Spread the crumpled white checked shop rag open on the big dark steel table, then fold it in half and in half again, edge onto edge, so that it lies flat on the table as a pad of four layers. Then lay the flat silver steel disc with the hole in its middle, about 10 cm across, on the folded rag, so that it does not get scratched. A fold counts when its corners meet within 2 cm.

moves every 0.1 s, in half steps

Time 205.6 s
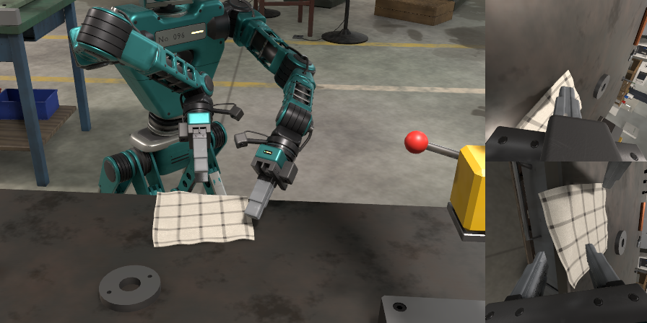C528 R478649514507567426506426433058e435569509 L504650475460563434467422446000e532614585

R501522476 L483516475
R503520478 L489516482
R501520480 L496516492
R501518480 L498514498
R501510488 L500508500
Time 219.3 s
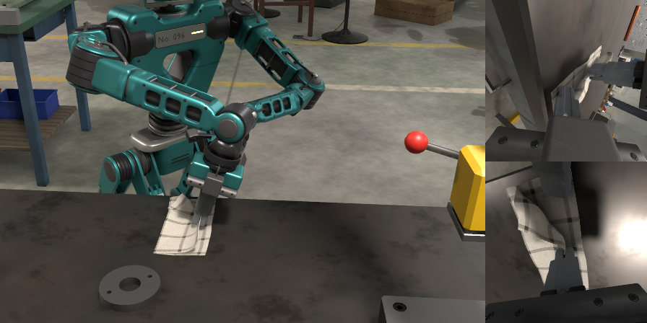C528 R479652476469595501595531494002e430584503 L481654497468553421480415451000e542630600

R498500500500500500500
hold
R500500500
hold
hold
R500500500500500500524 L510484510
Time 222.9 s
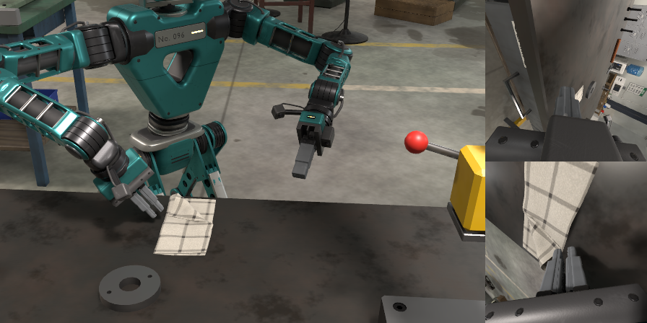C528 R458651484546585526427553458004e373588510 L529642504468553421480415451000e563615619

R512518503
R518512509
R525508517
R531504521
R535500522
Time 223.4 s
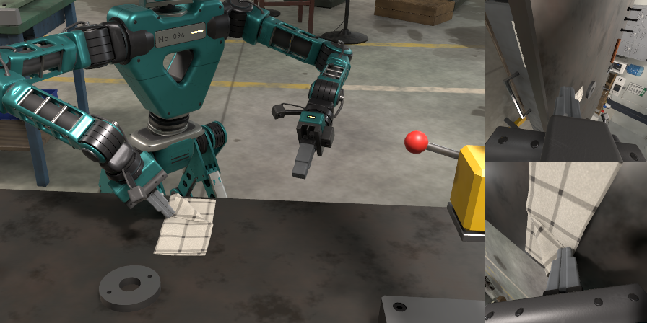C528 R464654488546585526427553457000e376588508 L529642504468553421480415451000e563615619

R537500524
R539500524
R539498526e530488489
R541498528
R543496528
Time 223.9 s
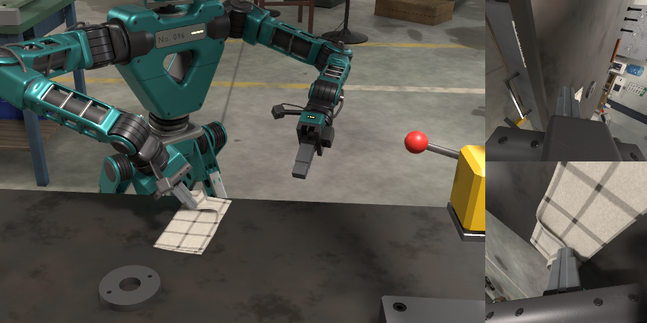C528 R476654495546585526427553457000e383586506 L529642504468553421480415451000e563615619

R543496530
R545496530
R545494530500498500500
R539476524496492502500
R527458515490482506500
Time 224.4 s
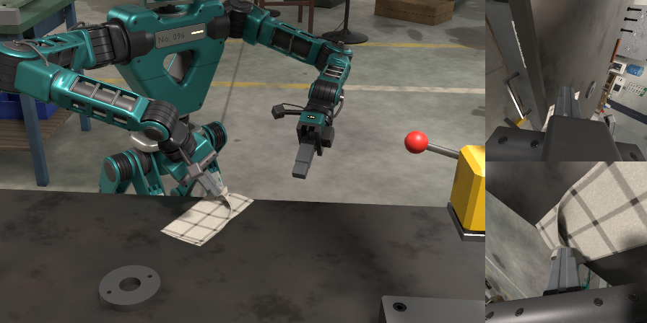C528 R487649503543586526428551453000e393583503 L529642504468553421480415451000e563615619

R506452494482466511500
R485460473475452515500
R472476453473446517500e532472501
R463492444471444519500
R461500440471442519500
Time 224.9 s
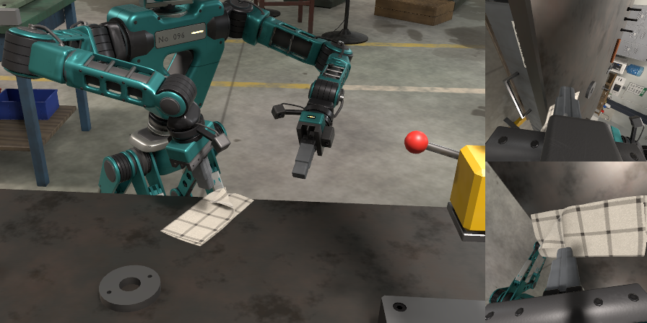C528 R481642492518597518455525414000e401576503 L529642504468553421480415451000e563615619

R459502438471442519500
R459502440469444519500
R463500444471448517500
R478500465482468511500
R493500488
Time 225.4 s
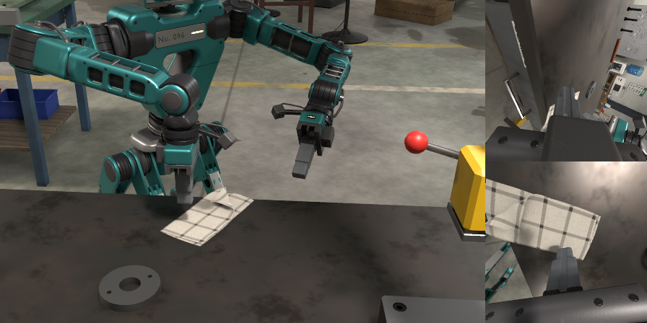C528 R473642479500600500492500400000e404574503 L529642504468553421480415451000e563615619

hold
R500500502500500500500
R500502504500504500500
R507506514500530498500
R511510528500558498500e504492502
R514512533502570498500e506486504
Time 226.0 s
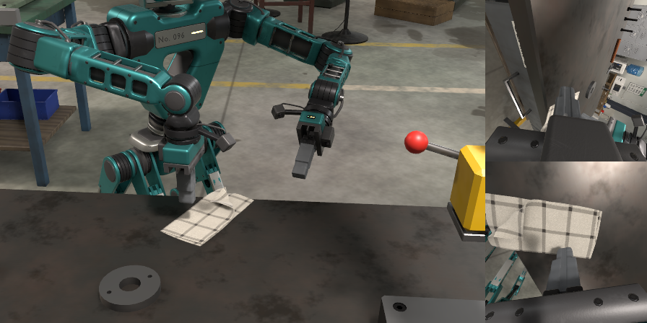C528 R474644482501600500470500405000e404574503 L529642504468553421480415451000e563615619

R514508533502572498500
R512504534502572498500
R514504533502572498500
R514510533502572500500
R514518533502570500500e506512496
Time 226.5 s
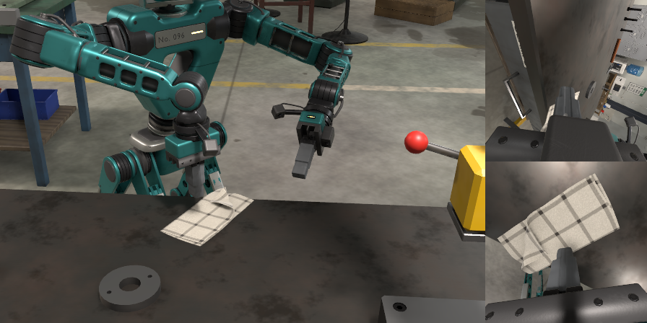C528 R477646492502600500416502446000e406571504 L529642504468553421480415451000e563615619

R511528532502566498500e506518494
R509536526502558498500e510508498
R507536516502534498500
R502534506502512500500 L500500500
R500522500
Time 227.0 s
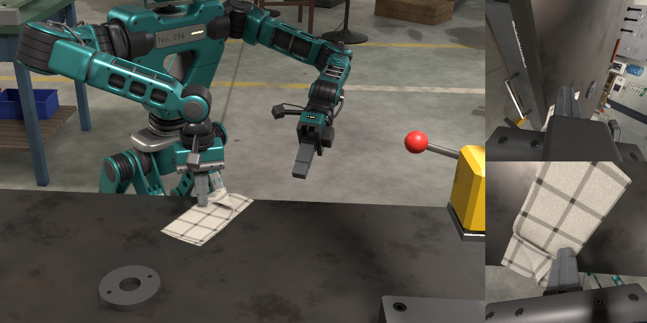C528 R479655497503600501401503484000e409575503 L529642504468553421480415451000e563615619

R500506500
hold
hold
R500506500
R500508500
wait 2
R500506500500500500540
R500504500500500500540
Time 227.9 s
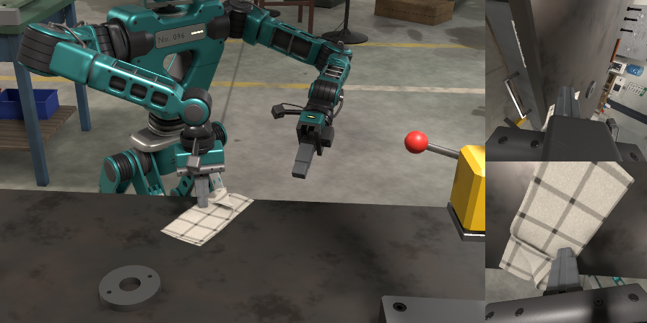C528 R480655497504600500401504484001e409575503 L529642504468553421480415451000e563615619

R502504500500498500540
R502504500502498500540
R504504502502500500540
R504504502500500500540
R504506502500500500540
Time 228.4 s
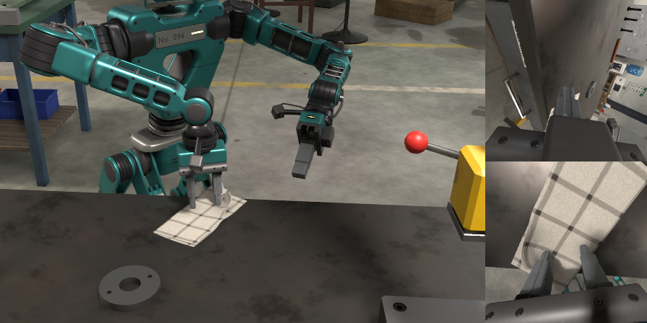C528 R481655498504600500401504483046e410575503 L529642504468553421480415451000e563615619

R504506500502500500540
R502506500502500502539
R502506500
R504504502
R504504502
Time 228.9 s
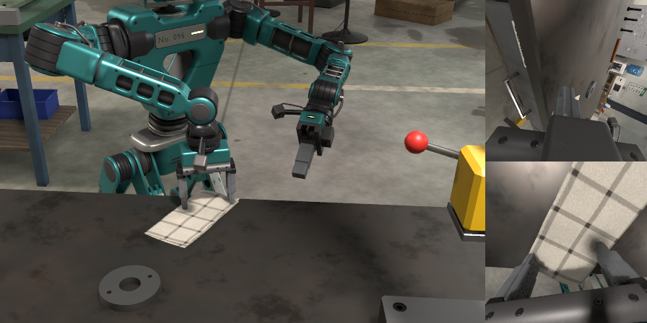C528 R482655498503600500401503483091e412575503 L529642504468553421480415451000e563615619

R504504500
R504504500
R504504502500500498500
hold
R500504500
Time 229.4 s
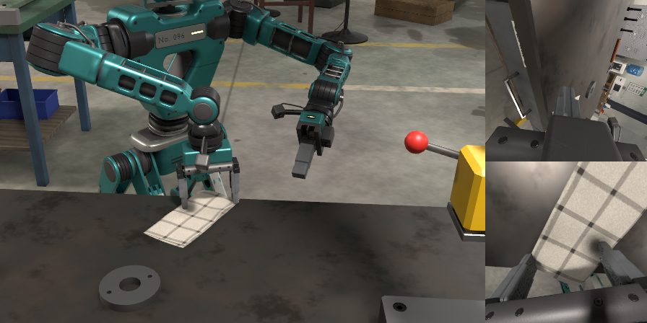C528 R483655498503600500401503484094e413575503 L529642504468553421480415451000e563615619

hold
R500504500502498498500
R498504502502486498500
R496504504502474498500
R494504504500468498500
R494504502500468500500
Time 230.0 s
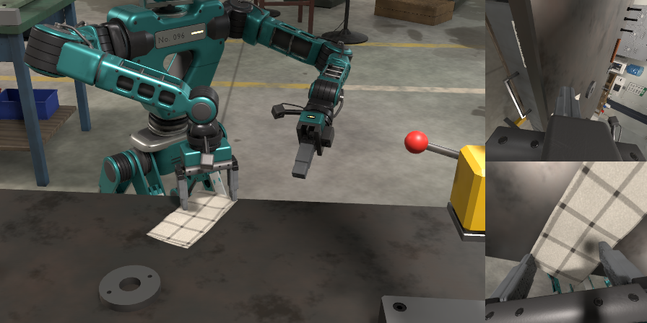C528 R483655499503600501405503468094e412575503 L529642504468553421480415451000e563615619

R496504504502468500500
R496504504502468498500
R494504504500468498500
R494504504500470498500
R496504502502480500500
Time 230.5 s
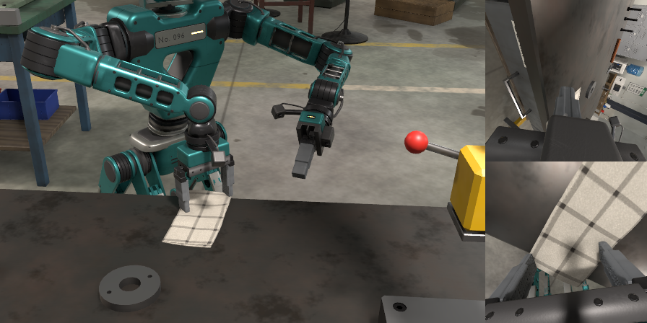C528 R481655500503600501418503442094e410576502 L529642504468553421480415451000e563615619

R498504500502492500500
hold
hold
R500474508486484503490e506470508
R501448518468468507490e513446515
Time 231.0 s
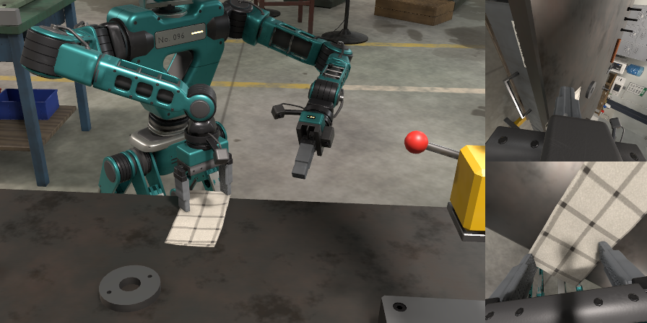C528 R481653501501600497423499436094e411574503 L529642504468553422480415451000e563615619

R501458528455456514460
R502488534445450521464
R502502536441448529500
R502502536444448535500
R502502536444450539500
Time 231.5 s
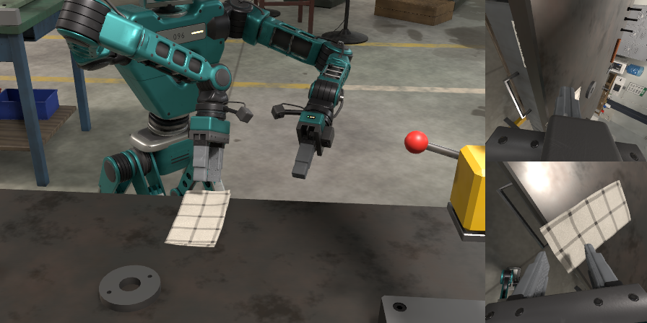C528 R481648510493585447465448422050e430562510 L529642504468553421480415451000e563615619

R501504532448458540500
R501502520467476526500
hold
hold
L500500500
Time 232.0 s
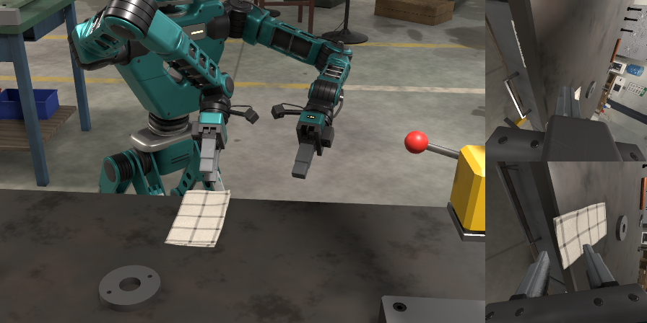C528 R481648514492567426492425434050e447561518 L529642504468553421480415451000e563615619

R500502498
R499516484e495516488
R499528470e487534475
R498530466500502500500e480546467
R499526472e479544469
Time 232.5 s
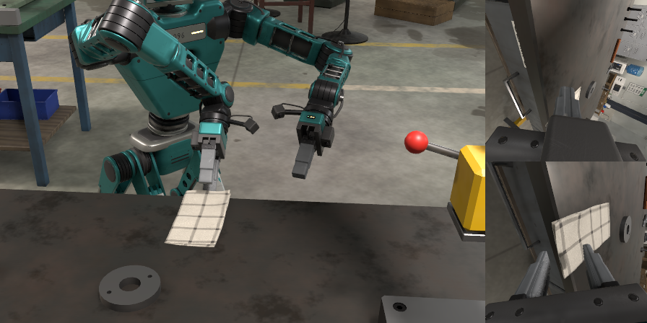C528 R481653509491567426492426434050e445568514 L529642504468553421480415451000e563615619

R499516484500500500500e487526483
hold
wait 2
R500500500500500500460
R500500500500500500460
R500500500500500500460
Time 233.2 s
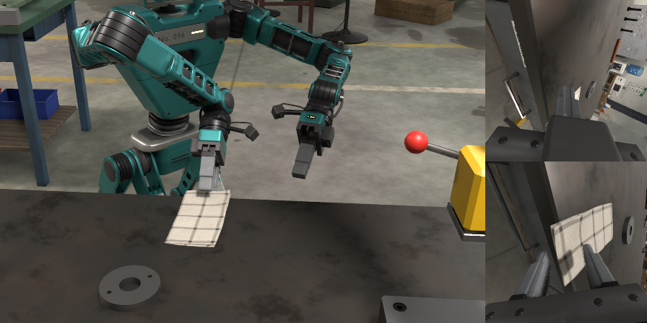C528 R481655507491567426492426434049e443571511 L529642504468553421480415451000e563615619

R500500500500500500460
R500500500500500500460
hold
hold
hold
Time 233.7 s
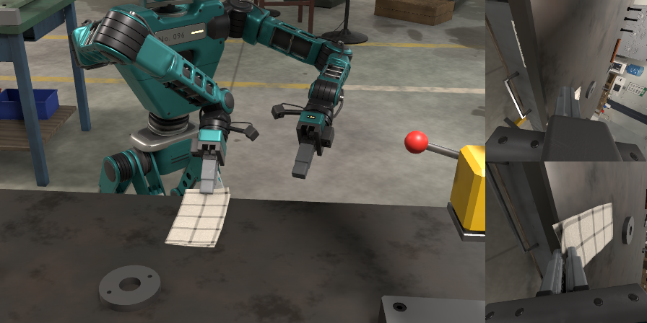C528 R481655507491567426491425434006e443571511 L529642504468553421480415451000e563615619

hold
hold
hold
hold
R496484494524500497500
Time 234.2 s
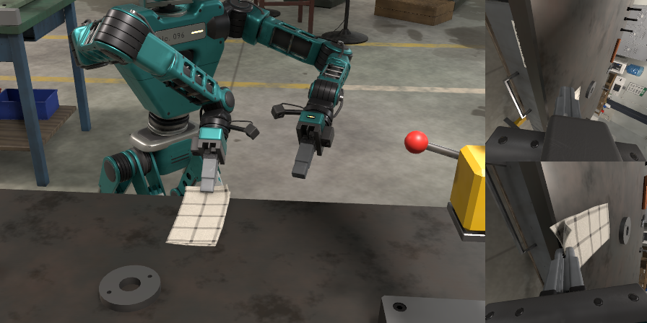C528 R481654507491567427492426433003e443571512 L529642504468553421480415451000e563615619

R495460484544500496500
R495448470548500494500
R496452462544500494500
R496462452540500494500
R493472444538500494500
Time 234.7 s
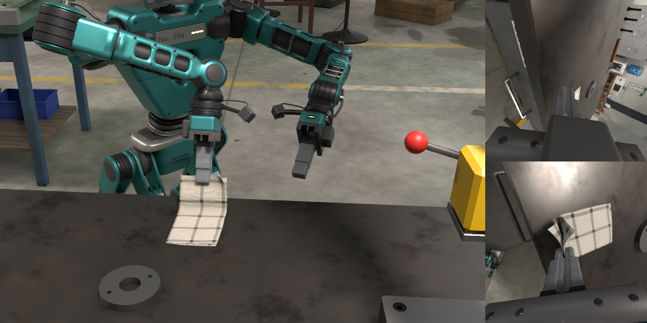C528 R480642497495592461488461409003e416566506 L529642504468553421480415451000e563615619

R491482440538500494500
R493490438534500494500
R493498436532498497500
R491506436534498496500
R491514438536500494500
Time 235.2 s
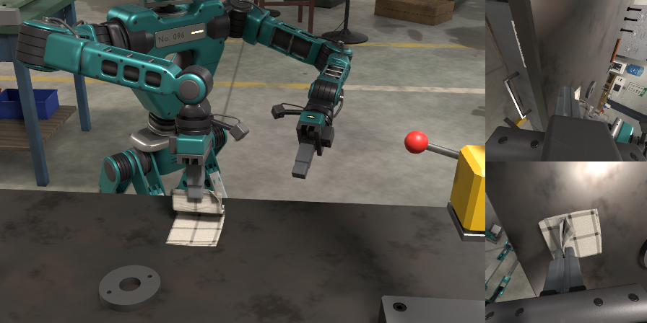C528 R478641479500600495487495401003e408573503 L529642504468553421480415451000e563615619

R491522442536500494500
R494532448536498496500
R496538454534498496500
R496540464526500497500
R497538474518500497500
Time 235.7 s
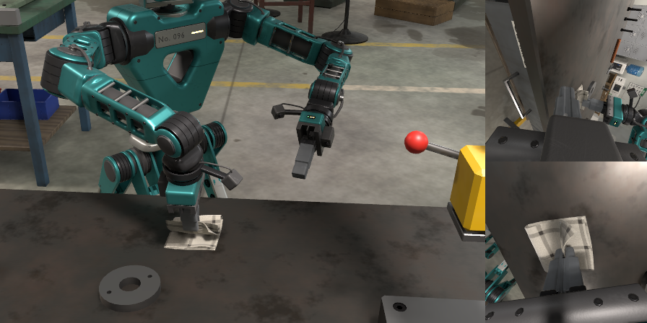C528 R476650467503597525488526404003e418585501 L529642504468553421480415451000e563615619

R497526486
R498510494
hold
hold
hold
R500502498500502500540
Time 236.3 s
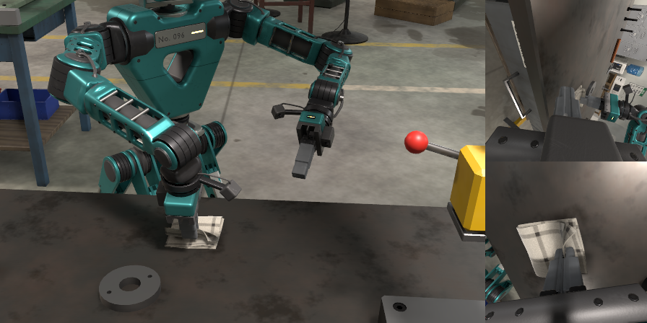C528 R476652466504596527488528405003e421588501 L529642504468553421480415451000e563615619

R500502500500502500540
R500500500500500500540
R500498500500500500538
hold
hold
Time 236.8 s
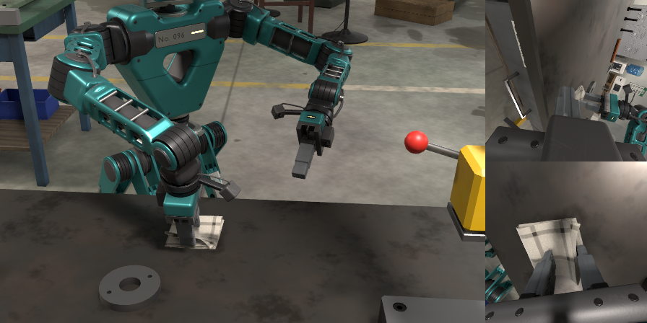C528 R476652466504596527488528405039e421588501 L529642504468553421480415451000e563615619

hold
hold
R500498498
R500480494
R497460486
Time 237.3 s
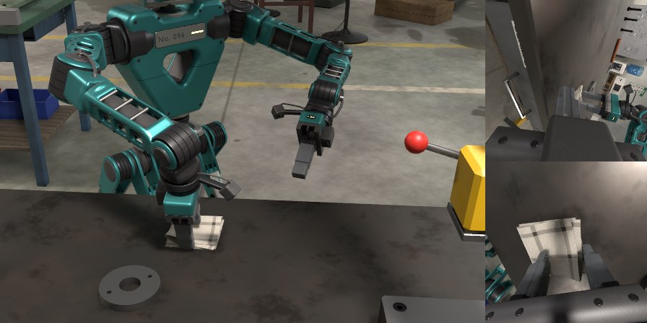C528 R476650465504596527488528405050e421588501 L529642504468553421480415451000e563615619

R485452469494506502500
R470458449488514507500
R453474428480524509500
R440492415474530509500
R434512409472534507500
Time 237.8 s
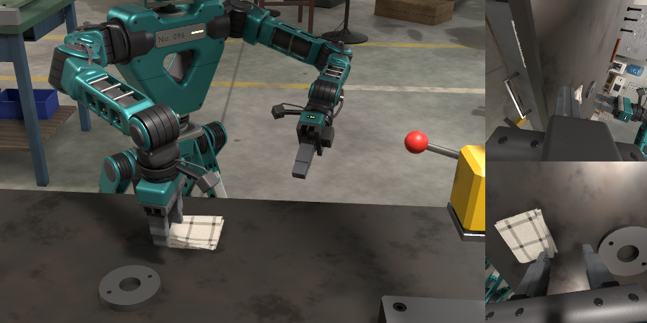C528 R466642450502599513471513405050e421584502 L529642504468553421480415451000e563615619

R436526413474532505500
R459520444482520505500
R487508481
hold
hold
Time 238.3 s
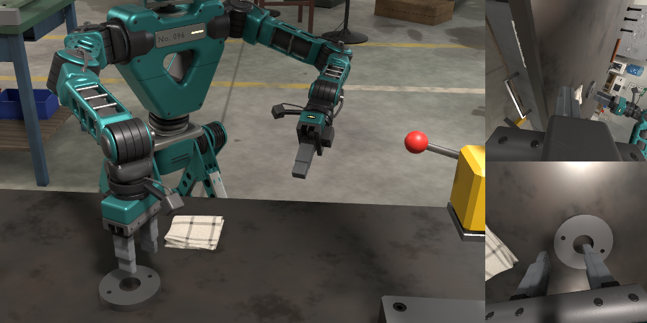C528 R457645437500600500456500410050e421587501 L529642504468553421480415451000e563615619

hold
hold
R500516500
R500534500
R500536500
R500528502
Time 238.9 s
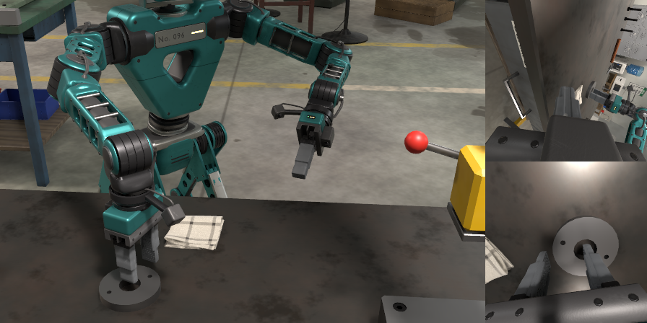C528 R457651437500600500456500410050e421589501 L529642504468553421480415451000e563615619

R500524500
R500522500
R500514500
R500504500
hold
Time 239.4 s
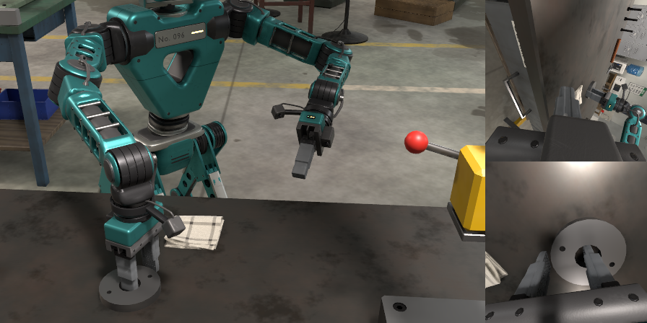C528 R457655437500600500456500410050e421591501 L529642504468553421480415451000e563615619

hold
R500500500500500500460
R500500500500500500460
R500500500500500500460
R500500500500500500460
R500500500500500500465
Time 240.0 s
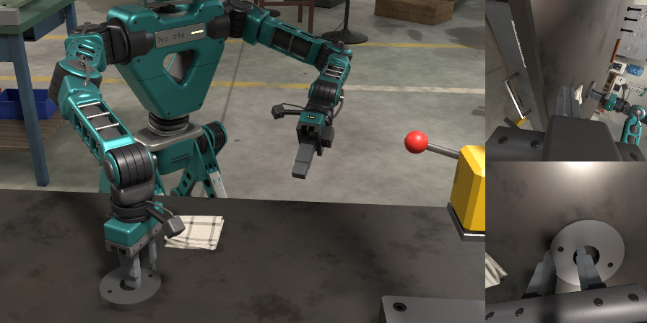C528 R457655437500600500456500410032e421591501 L529642504468553421480415451000e563615619

hold
hold
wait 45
R506476510
R511452518e480462501
R513436523e474450503
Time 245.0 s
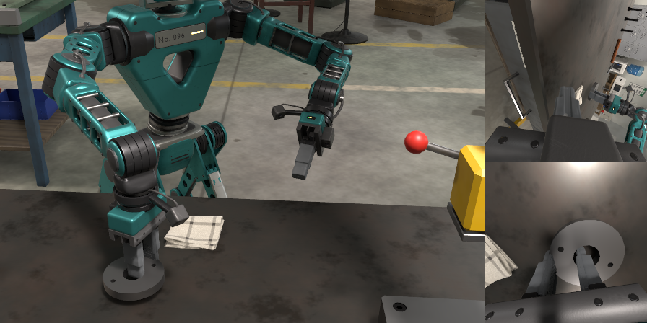C528 R458650440500600501456500410031e419588501 L529643504468553422480415451000e563615619

R518442535
R528460551
R537478566
R544486578
R546488582
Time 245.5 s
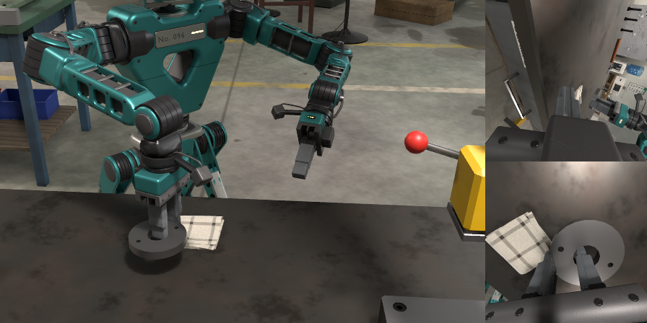C528 R468643457500600500456500410031e411579502 L529642504468553422480415451000e563615619

R546490580
R546492580
R546492580e508478506
R542498576e514480505
R528518551
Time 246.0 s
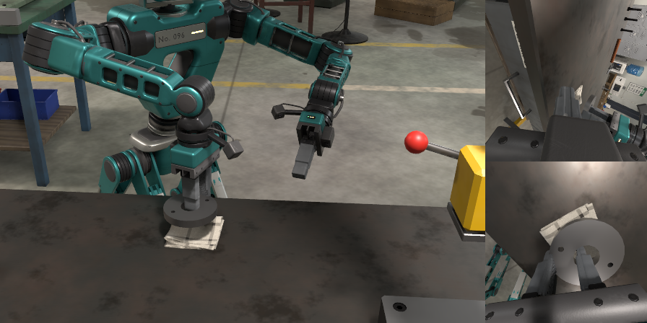C528 R480643479500600500456500410031e411574503 L529642504468553421480415451000e563615619

R513536523
R504526506
hold
R500494500
hold
hold
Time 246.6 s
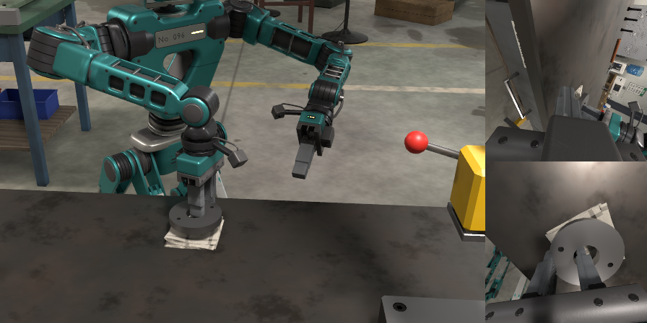C528 R481649480500600501456500410031e413576502 L529642504468553422480415451000e563615619

hold
hold
R498504496
R496512492
R496516492
R500512496
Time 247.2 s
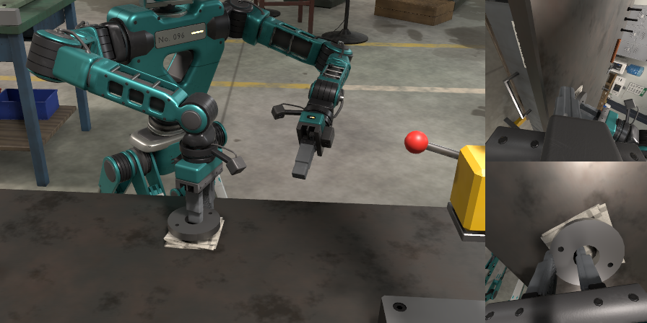C528 R480652479500600501456501410031e413578502 L529642504468553422480415451000e563615619

R500510498
R500508500
R500506500
hold
hold
R500504500500500500517
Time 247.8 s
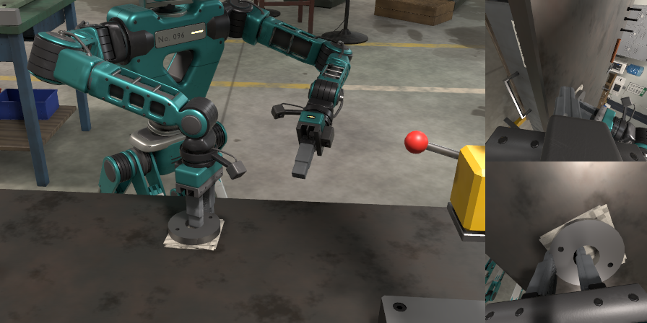C528 R480653479500600500456500410031e413578502 L529642504468553421480415451000e563615619

hold
hold
R498502500
hold
hold
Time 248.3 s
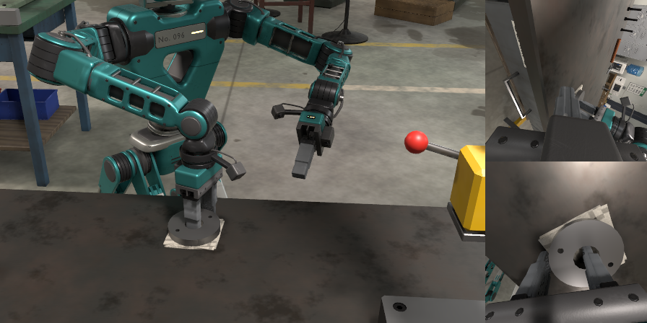C528 R480654479500600500456500410048e413579502 L529642504468553421480415451000e563615619

R500496500
R500476500
R498456502
R484446505
R468442507
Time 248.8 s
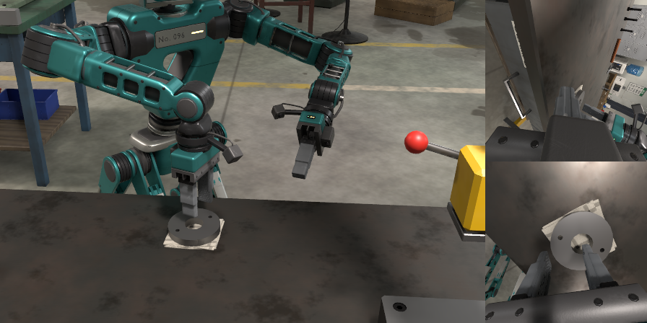C528 R478644479500600500456500410048e410575503 L529642504468553421480415451000e563615619

R447440514
R429440519e423476516
R419440522e415478522
R415442522
R415442522
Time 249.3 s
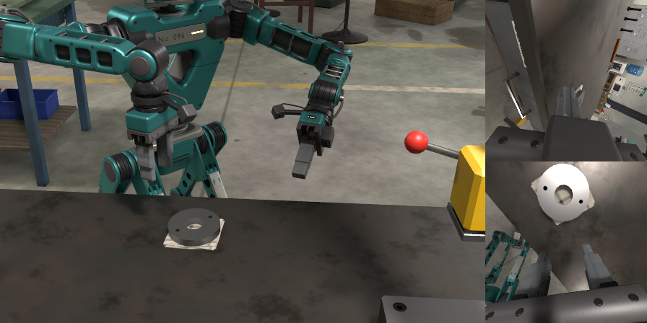C528 R457627485501600500456500410048e389570507 L529642504468553421480415451000e563615619

R423446520
R453466512500500502500
R484490505
hold
hold
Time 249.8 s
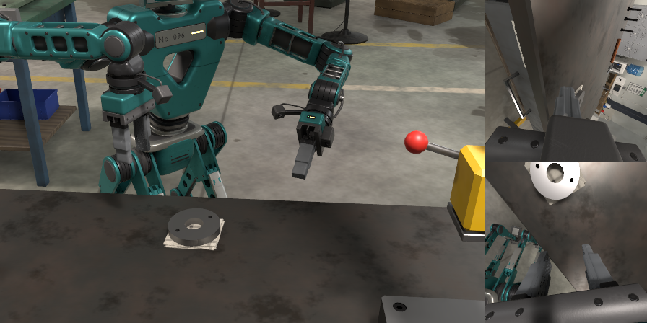C528 R449621487500600500456500410048e379572511 L529642504468553421480415451000e563615619

R500500500 L502484510500500500540
L507468520500500500540
L511462522500500500540
L509464522500500500540
L509462522500500500540
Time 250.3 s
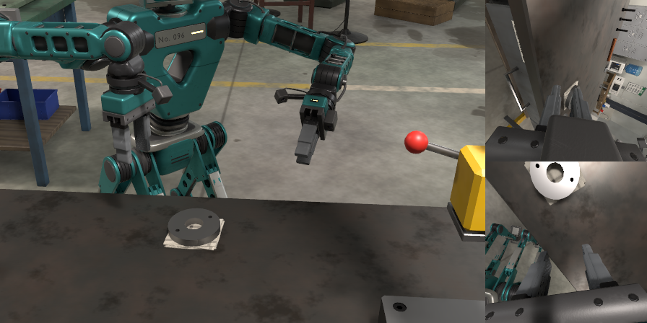C528 R449621487500600500456500410048e379572511 L531634509468553421480415451024e566612623

L509462522e513476519
L509464522
L509466520
L505478512
hold
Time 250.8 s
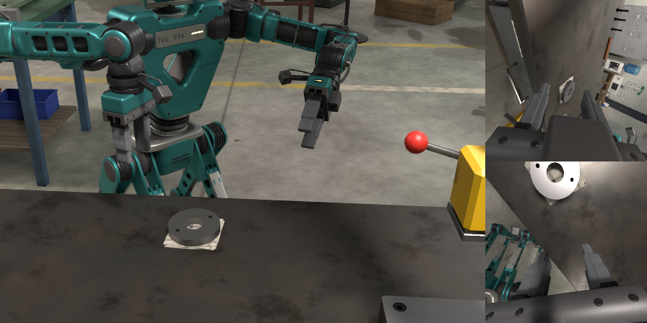C528 R449621487500600500456500410048e379572511 L533626514468553421480415451050e568607628

hold
hold
hold
hold
hold
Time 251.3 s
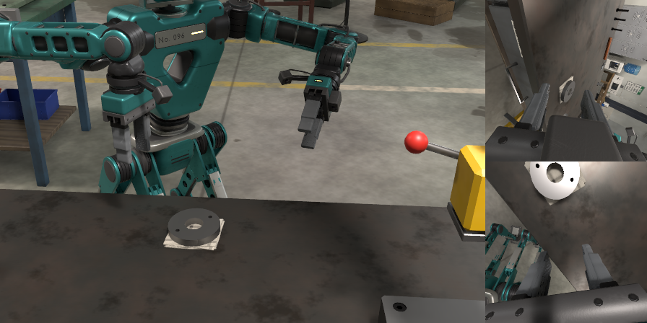C528 R449621487500600500456500410048e379572511 L533626514468553421480415451050e568607628

hold
hold
hold
hold
hold
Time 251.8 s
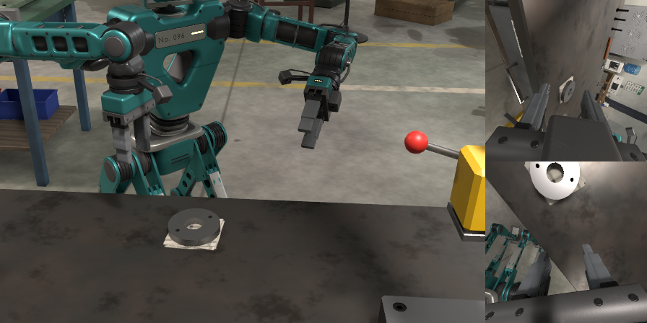C528 R449621487500600500456500410048e379572511 L533626514468553421480415451050e568607628

done
